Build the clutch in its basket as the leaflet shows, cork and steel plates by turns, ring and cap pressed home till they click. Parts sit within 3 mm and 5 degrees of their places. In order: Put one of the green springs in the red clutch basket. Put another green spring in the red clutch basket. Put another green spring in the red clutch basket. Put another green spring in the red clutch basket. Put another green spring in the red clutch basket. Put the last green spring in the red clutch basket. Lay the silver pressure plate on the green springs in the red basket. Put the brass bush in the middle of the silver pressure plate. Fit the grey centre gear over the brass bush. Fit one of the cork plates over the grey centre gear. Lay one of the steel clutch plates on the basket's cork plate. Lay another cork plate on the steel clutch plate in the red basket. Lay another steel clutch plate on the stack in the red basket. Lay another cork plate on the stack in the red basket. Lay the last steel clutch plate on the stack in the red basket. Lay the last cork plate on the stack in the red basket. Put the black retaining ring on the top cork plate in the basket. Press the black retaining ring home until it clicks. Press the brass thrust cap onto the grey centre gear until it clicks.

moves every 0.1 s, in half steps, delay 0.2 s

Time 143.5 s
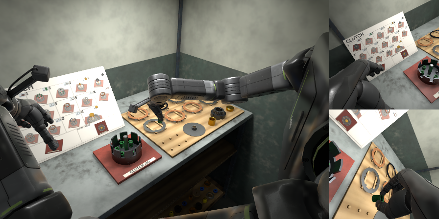C532 R495620424533593519451500587004t517533624i517558626m506545562r490543556l478541551e567589423 L428588356529594517551500414096t515512623i521394624m504394625r487393622l472396602e473581279

R421494426499506502500e413476436
R436496437
R452498454500502502500
R473498473
hold
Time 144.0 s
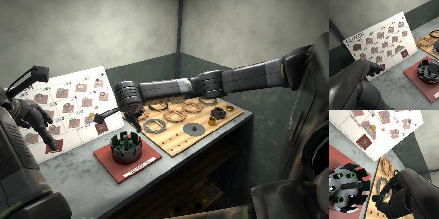C532 R476619406534593517456500590004t517533624i517558626m506545562r490543556l478541551e544578412 L428588356529594518551500414096t515512623i521394624m504394625r487393622l472396602e473581279

R500498498t501517494
hold
hold
hold
hold
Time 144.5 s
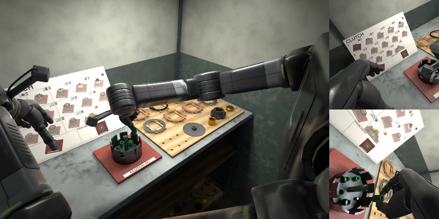C532 R473619404534593517456500590004t517533624i517558626m506545562r490543556l478541551e540578408 L428588356529594518551500414096t515512623i521394624m504394625r487393622l472396602e473581279

R505498503
hold
R505498503
R504498501
hold
R502498500500502500500
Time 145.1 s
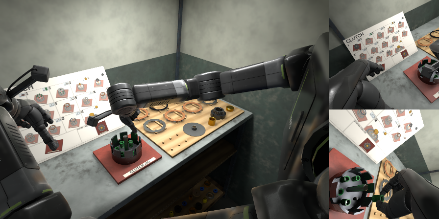C532 R474619404533593517456500590004t517533624i517558626m506545562r490543556l478541551e540578408 L428588356529594518551500414096t515512623i521394624m504394625r487393622l472396602e473581279

R502502500
R502514500500500498500
R502534501501498498500
R502558501501500498500
R502574501501500498500
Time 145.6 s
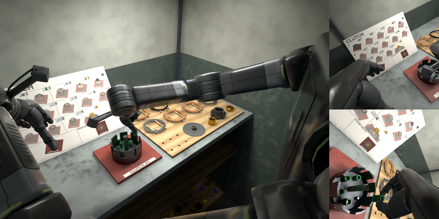C532 R474620404534593517456500590004t517533624i517558626m506545562r490543556l478541551e540578408 L428588356529594518551500414096t515512623i521394624m504394625r487393622l472396602e473581279

R504570499
R502552500
R502538500500500502500
R502528501e501504496
R504516501
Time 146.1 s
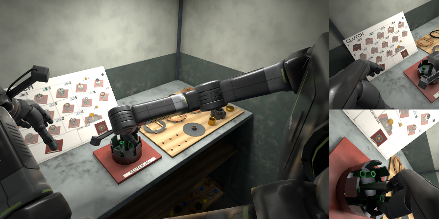C532 R474637404536592518456500590004t517533624i517558626m506545562r490543556l478541551e541584404 L428588356529594518551500414096t515512623i521394624m504394625r487393622l472396602e473581279

hold
hold
R502498500
hold
Rt501508497i501491497
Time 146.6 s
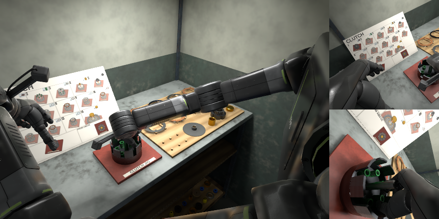C532 R474640405536592518456500590004t517533624i517558626m506545562r490543556l478541551e541585403 L428588356529594518551500414096t515512623i521394624m504394625r487393622l472396602e473581279

Rt501500500i500499500
Rt500499500i500501500
Rt500499500i500502500
Rt500499500i500502500
Rt500498500i500503500
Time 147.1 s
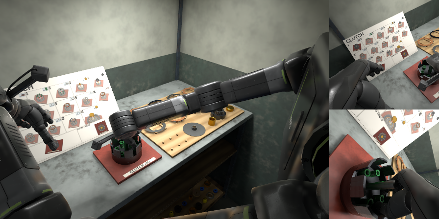C532 R474640405536592518456500590007t517531624i517560626m506545562r490543556l478541551e541585403 L428588356529594518551500414096t515512623i521394624m504394625r487393622l472396602e473581279

Rt500497500i500503500
Rt499498500i499504500m500500502r500499502l500499501
Rm500499507l500499503
Rt499500500m500498508r500498506
R502492501t499500500m500499507r500499504l501499506
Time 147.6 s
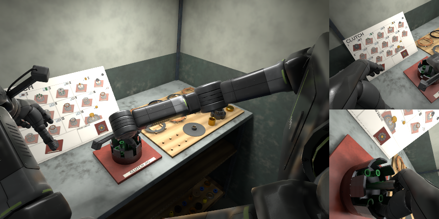C532 R474640404536592518456500590012t517528624i516564626m506545563r490542557l478541551e541585403 L428588356529594518551500414096t515512623i521394624m504394625r487393622l472396602e473581279

R502480501m500501504l500500504
R502466500i499500499m500500502r500500502l500500503
R502454500m500500502r500500502l500500502
R502442500r500500502
R502432501m500500502r500500502
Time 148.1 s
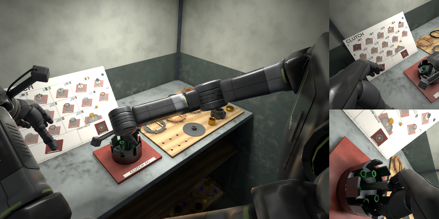C532 R474636404536592518456500590011t516528624i515565625m507544572r490541562l478540557e541584404 L428588356529594518551500414096t515512623i521394624m504394625r487393622l472396602e473581279

R502436501r500500502l501500501
R502450501r500500502
R502472500
R502486500l500499501
hold
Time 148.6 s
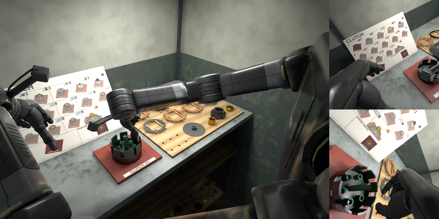C532 R474622405535592518456500590011t516528624i515566625m507544574r490541565l479540559e540579407 L428588356529594518551500414096t515512623i521394624m504394625r487393622l472396602e473581279

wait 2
Rt499499500i500502501m499500501
Rt499491502i500512503m499501512
Rt499476502i502524502m498510532
Rt500466500i505531499m498539547
Rt501468497i505527497m500559538
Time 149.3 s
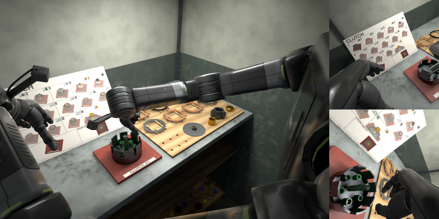C532 R474621404536592518456500590019t515524625i515573627m506543581r490541566l478539560e540579407 L428588356529594518551500414096t515512623i521394624m504394625r487393622l472396602e473581279

Ri507518497m502547519
Rm502528503
Rm501511499
Rm500507500
R512498505498498500500t500505501i500494501m500492500
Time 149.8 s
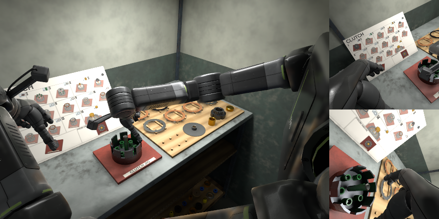C532 R474621404536592518456500590096t515488623i523605625m506601625r490541566l478539560e540579407 L428588356529594518551500414096t515512623i521394624m504394625r487393622l472396602e473581279

R524498515497492503500t500511501i500488500m500487500
R546498530493484506500t500514501i500489500e555508559
R572498545492476508500t500513500m500490500e588508584
R591500557488472511500t499513500i500494499m500488500e617508596
R601504562486468511500t499513500i500489500m500488500e639502594
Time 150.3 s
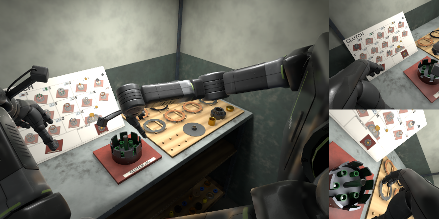C532 R480621408532593518449501586078t516500624i523592626m506593625r490541566l478539560e545580413 L428588356529594518551500414096t515512623i521394624m504394625r487393622l472396602e473581279

R603508564484466512500t500514500i500487500m500488500e654492585
R605512563484466512500t500511500i500487500m500490500e665478574
R601518561484466512500t500503500i500495500m500495500e666466557
R601524562486466511500t500502500i500495500m500497500e669450544
R601528562486466511500t500499500i500499500e665434529
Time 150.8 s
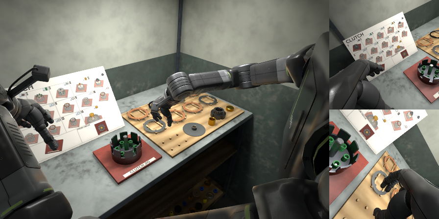C532 R504624424517598513427504568043t515518624i523577625m506575625r490541566l478539560e581579435 L428588356529594518551500414096t515512623i521394624m504394625r487393622l472396602e473581279

R599530563486468511500t500504500i500497500m500497500r500500499l500500499e653422513
R597532561486468511500t500501500m500499500r500499500e632412502
R591532557486468511500t500504500i500498500m500498500
R577526550488474511500t500501500m500501500r500500501l501500500
R556518536492482508500
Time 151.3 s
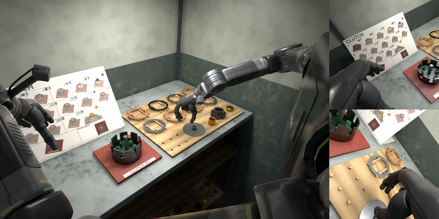C532 R528632439505600505410502544038t515520624i523574625m506573625r490540565l478539559e620562441 L428588356529594517551500414096t515512623i521394624m504394625r487393622l472396602e473581279

R534510521495490505500
hold
hold
hold
hold
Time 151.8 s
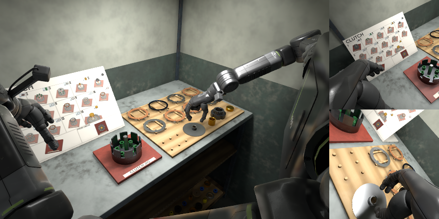C532 R539635445500600500405500533037t515521624i523573625m506574625r490540566l479539559e632551439 L428588356529594517551500414096t515512623i521394624m504394625r487393622l472396602e473581279

hold
hold
R499496496
hold
R499496496
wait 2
R499510496
R499526496
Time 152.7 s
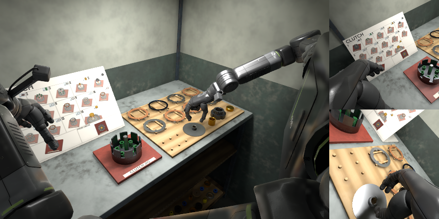C532 R538635445500600500406500533037t515521624i523573625m506574625r490540566l479539559e631551439 L428588357529594517551500414096t515512623i521394624m504394625r487393622l472396602e473581279

R501538496
R501542498
R501538498
R500528498
R500514498
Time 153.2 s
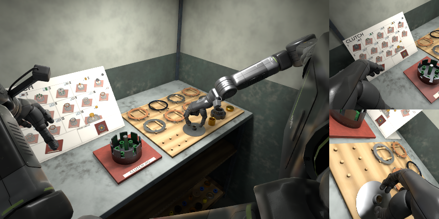C532 R538643445500600500406500533037t515521624i523573625m506574625r490540566l479539559e630555440 L428588357529594517551500414096t515512623i521394624m504394625r487393622l472396602e473581279

hold
hold
Rt500503500i500498500m500497500
Rt500505500i500495500m500495500
hold
Rt500504500i500495500m500495500
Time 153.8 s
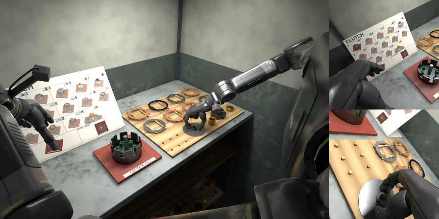C532 R538646445500600500406500533035t515522624i523572625m506572625r490540566l479539559e628557440 L428588357529594517551500414096t515512623i521394624m504394625r487393622l472396602e473581279

Rt500504500i500495500m500495500
Rt500504500i500495500m500495500
Rt500504500i500495500m500495500
Rt500504500i500495500m500495500
Rt500506499i500497499m500497499
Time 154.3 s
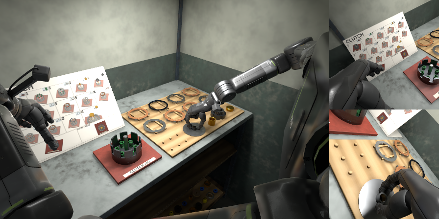C532 R538646445500600500406500533021t515528625i524564626m506565626r490540566l479539559e628557440 L428588357529594517551500414096t515512623i521394624m504394625r487393622l472396602e473581279

Rt502519494i499492497m500492496r500500497l500501498
Rt503531487i498486495m499486493l500500497
Rt504534485i497484494m499484492r500500497l501500497
Rt503533485i497483494m499483492r500500497l501500497
Rm500482492r500500497
Rl500500498
Rr500500497l500500498
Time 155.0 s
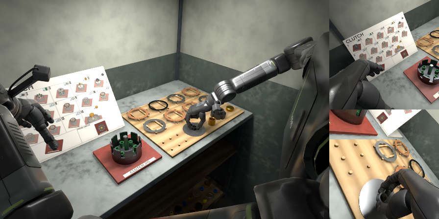C532 R538647445500600500406500533015t516532624i524562625m505563625r490540563l479539557e628557440 L428588357529594517551500414096t515512623i521394624m504394625r487393622l472396602e473581279

hold
Rr500501497l500501498
R501490498
R499474496
R489456490500498500500r500501498l500501499
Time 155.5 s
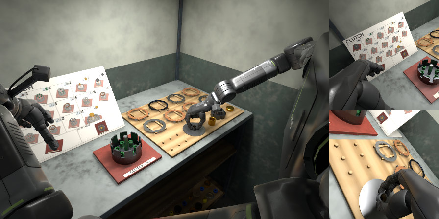C532 R538646445500600500406500533015t516532624i524561625m505563625r490540558l479540553e628557440 L428588357529594517551500414096t515512623i521394624m504394625r487393622l472396602e473581279

R473440482500496500500
R451438468500492500500
R428446455500488500500t502531486r499502499l500501499
R413458446500488500500
R409462443500488500500
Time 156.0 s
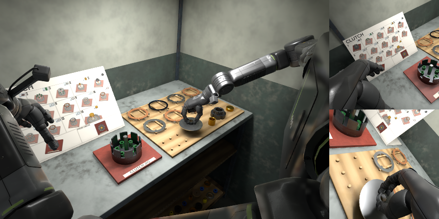C532 R531635441500600500404500529015t516532624i524561625m505564626r490542556l478541551e628556440 L428588356529594517551500414096t515512623i521394624m504394625r487393622l472396602e473581279

R409462443500488500500
R411464445500486500500e415536504
R409466443500486500500e410532501
R409468445502488501500e406528495
R408470442500488502500
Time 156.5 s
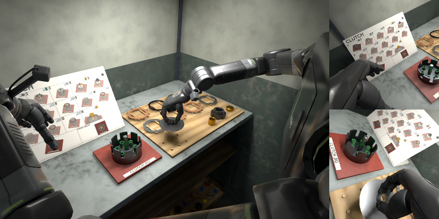C532 R508627427501600499402501518015t516532624i524561625m505564626r490543556l478542551e610567442 L428588357529594517551500414096t515512623i521394624m504394625r487393622l472396602e473581279

R408476442500488502500
R406482440500486500500
R406486442500486500500
R411488443500488500500
R416492448500488502500
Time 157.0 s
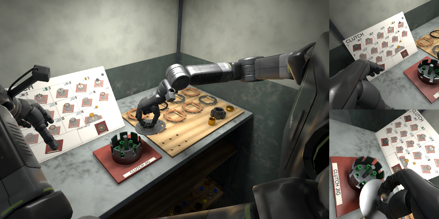C532 R485622413501600500400501507015t516532624i524561625m505564626r490543556l478542551e586573439 L428588356529594517551500414096t515512623i521394624m504394625r487393622l472396602e473581279

R430494455500490502500
R449496469500492502500
R473496482t501531486m500481490
R490496492
hold
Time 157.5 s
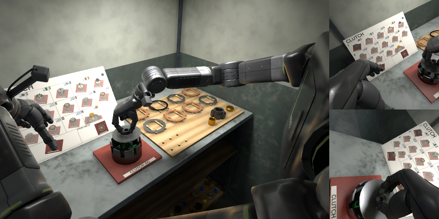C532 R466621403501600500400501498015t516532624i524561625m505564626r490543556l478542551e566576431 L428588356529594518551500414096t515512623i521394624m504394625r487393622l472396602e473581279

hold
hold
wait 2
R502498501
hold
hold
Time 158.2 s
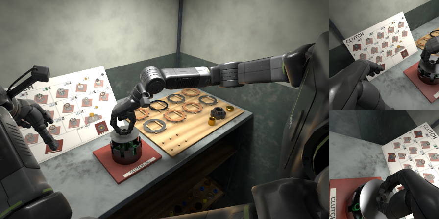C532 R466621402500600500400500498015t515532624i524560625m506564626r490543556l478542551e564576430 L428588356529594517551500414096t515512623i521394624m504394625r487393622l472396602e473581279

hold
R503500497502500501500
R505506495503500505500
R505518495503500505500e504506501
R503530497
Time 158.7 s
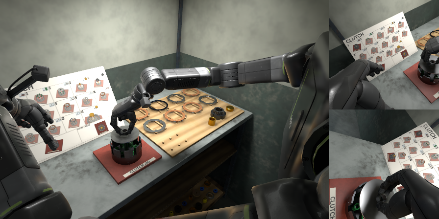C532 R466621403500600500400500498015t515532624i524560625m506564626r490543556l478542551e564576430 L428588356529594518551500414096t515512623i521394624m504394625r487393622l472396602e473581279

R502538500
R501540498
R502536500t503531486m499480490
R502530500
R502524500
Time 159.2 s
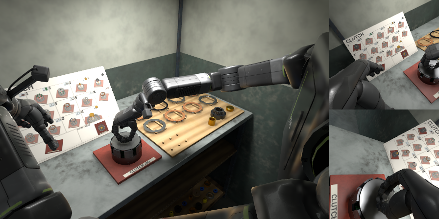C532 R466631402498600502400498498015t515532624i524560625m506564626r490543556l478542551e566579429 L428588356529594518551500414096t515512623i521394624m504394625r487393622l472396602e473581279

R502520500
R502512500
R502504500
hold
hold
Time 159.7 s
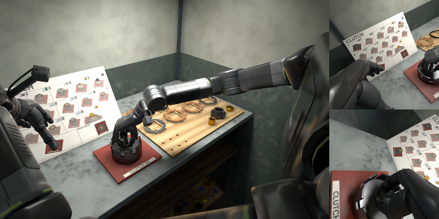C532 R466637402498600502400498498015t515532624i524560625m506564626r490543556l478542551e566582428 L428588356529594518551500414096t515512623i521394624m504394625r487393622l472396602e473581279

hold
Rt502516495i498492498m500489496
Rt500499500i500499500m500499500
Ri500501500m500501500
Rt499499500i500501500m500502500
Rt500499499i500502499m500502499
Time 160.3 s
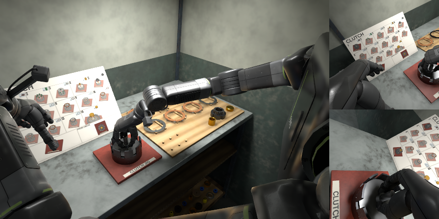C532 R466637402498600502400498498017t515531624i524561626m506564626r490543556l478542551e566582428 L428588356529594518551500414096t515512623i521394624m504394625r487393622l472396602e473581279

R502498500t500498499i500503499m500502499
Rt500492500i500509500m500507500r500498504l500499503
Rm500506500r500499504
Rt500495501m500503500r500498507l501498506
Ri499502500r500500504l500499503
R501490498r500500504l500500503
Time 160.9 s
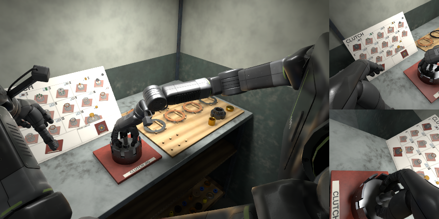C532 R466637402497600502400498498034t515523624i524571625m506572626r490542559l478541553e566582428 L428588356529594517551500414096t515512623i521394624m504394625r487393622l472396602e473581279

R501474498r500500502l500500502
R502452500r500500502
R502430500r500500502
R510430506500502500500t500495500i500505500m500506500l501500501
R523446511500506500500t500494500i500506500r500499501
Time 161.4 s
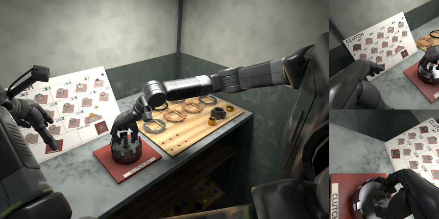C532 R466631402497600502400497498034t515522624i523572625m506571625r490541564l478540558e566581428 L428588356529594518551500414096t515512623i521394624m504394625r487393622l472396602e473581279

R547470524500516500500r500499501
R571486539500524500500l500499501e561490531
R588498551500530498500
R598502557500532498500
R600502557498534499500
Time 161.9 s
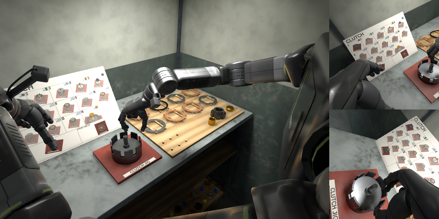C532 R476621408497600502401497511046t515516624i523577625m506577625r490540566l478539559e573576434 L428588356529594518551500414096t515512623i521394624m504394625r487393622l472396602e473581279

R602504556498534500500
R602508556500534498500
R600512557500534498500
R600514557500534498500
R600516557500534500500e588458506
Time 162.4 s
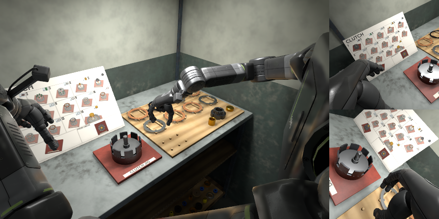C532 R499622421498600502407498536046t515516624i523577625m506577625r490540566l478539560e597574440 L428588356529594518551500414096t515512623i521394624m504394625r487393622l472396602e473581279

R599516555500534500500
R597516555500534498500
R597516553498534499500
R597514555500534498500
R599514555500534498500
